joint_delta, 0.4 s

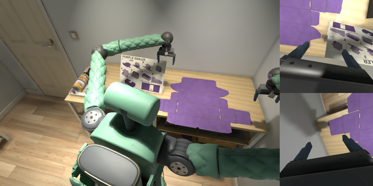R joints -16 113 14 106 100 -81 16, 665 -630 1084, 6 -16 -98, -11 98 -17, 102. L joints 103 33 -88 98 -79 96 -110, 782 68 1119, 2 -1 -100, -8 100 -2, 110. Torso joints 607. Base. Camera -230 -231 1902, 59 33 -74, 42 -90 -7

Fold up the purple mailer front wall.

R648469349640165557430490 L488498493555463445695482 T501 B500500500
